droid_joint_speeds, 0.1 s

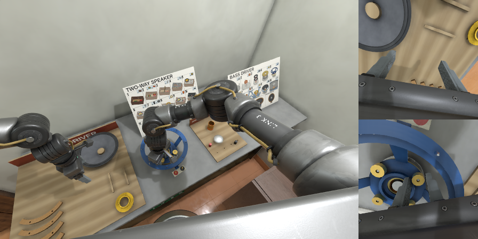R joints 73 -7 -110 81 -70 -14 125, 424 29 71, 0 0 -100, -79 61 0, 31. L joints 86 53 -118 118 -63 -17 87, 398 354 132, 0 0 -100, -91 -42 0, 88. Torso joints 874. Base. Camera 124 -11 763, 61 -9 -79, -15 -99 0

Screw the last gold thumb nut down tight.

[0.00, 0.00, 0.00, 0.01, -0.01, -0.01, 0.01, 0.65, 0.00, 0.01, 0.00, 0.01, 0.00, -0.01, 0.01, 0.20, 0.000, 0.000, 0.000, 0.00]
